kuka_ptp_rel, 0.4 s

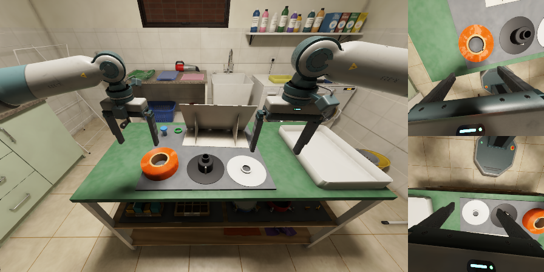R joints 111 43 -87 119 -68 97 -102, 486 -190 294, 0 0 -100, 0 100 0, 128. L joints 111 54 -94 114 -74 97 -119, 524 292 260, 0 0 -100, 0 -100 0, 128. Torso joints 701. Base. Camera 140 8 599, 79 7 -61, 9 -100 0

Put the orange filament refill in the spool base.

R: PTP_REL {A1 0.06, A2 0.24, A3 0.06, A4 0.36, A5 0.05, A6 -0.04, A7 0.12}
L: PTP_REL {A1 0.13, A2 0.01, A3 0.06, A4 0.28, A5 0.08, A6 0.03, A7 0.28}
SET_base({forward 50.4, left 92.9, turn_left -10.38})
